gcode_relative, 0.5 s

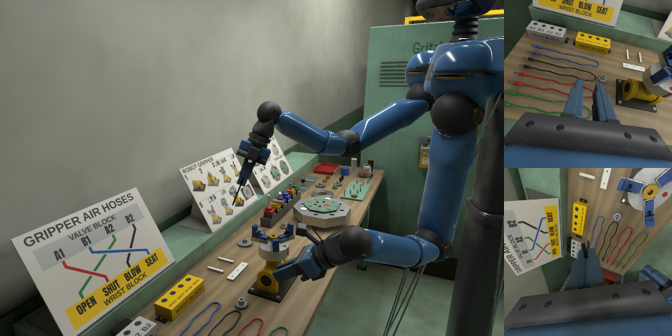R 650 232 1199, 34 24 -91, -91 -14 -38, 4. L 494 419 1019, 81 -14 -57, -17 -98 0, 20. Base. Camera 347 1181 1542, 26 -92 -29, -96 -27 -3

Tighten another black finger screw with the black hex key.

T1 G91 G1 X0.1 Y0.4 Z50.7 A0.0 B0.0 C0.0 S0.0
T2 G91 G1 X0.3 Y0.1 Z50.1
